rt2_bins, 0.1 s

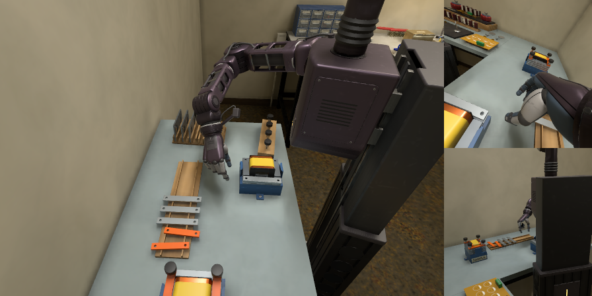R 273 78 124, -37 -9 -92, -20 98 -1, 26, tips 12 13 105, 12 67 105, 5 36 62, -8 34 56, -18 33 50. Base. Camera 115 569 662, 26 -71 -66, -94 -35 1

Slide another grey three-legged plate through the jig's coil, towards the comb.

0 143 123 122 124 114 115 158 128 128 128 128 128 128 128 128 128 128 128 128 128 128 128 128 128 128
